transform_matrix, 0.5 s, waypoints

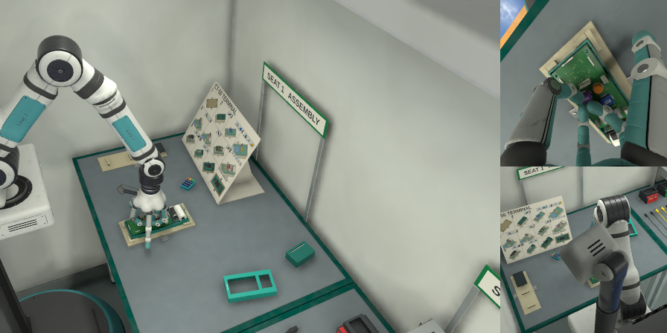R 440 -78 36, -12 -3 -99, 99 -3 -12, 9, tips 0 -12 133, 101 -33 138, 7 12 133, -7 9 133, -101 -33 139. Base. Camera 182 -1125 1182, 40 66 -64, 88 -46 7
matrix: 0.029 0.993 -0.118 0.440 0.999 -0.033 -0.034 -0.078 -0.037 -0.117 -0.992 0.036; gripper: 0.009; thumb: 0.000 -0.012 0.133; index: 0.101 -0.033 0.138; middle: 0.007 0.012 0.133; ring: -0.007 0.009 0.133; little: -0.101 -0.033 0.139
base: 0.000 0.000 0.000

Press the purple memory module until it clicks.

matrix: 0.029 0.993 -0.118 0.440 0.999 -0.033 -0.034 -0.078 -0.038 -0.117 -0.992 0.033; gripper: 0.000; thumb: 0.000 -0.009 0.131; middle: 0.006 0.010 0.131; ring: -0.005 0.008 0.131; little: -0.106 -0.034 0.135
